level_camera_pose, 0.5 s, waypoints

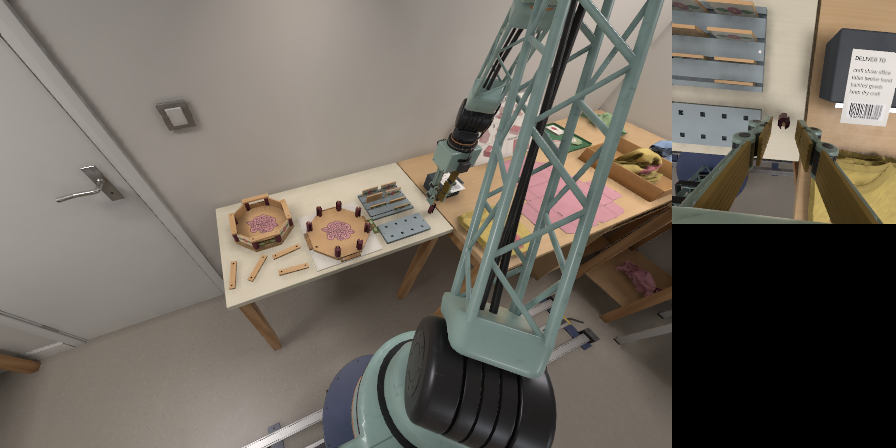R 407 707 713, -1 100 0, 95 1 32, 40. Camera 807, 0 78 63, 100 0 0
R602677428499600500595501532040

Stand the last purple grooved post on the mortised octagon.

R601688428500600500595500531040
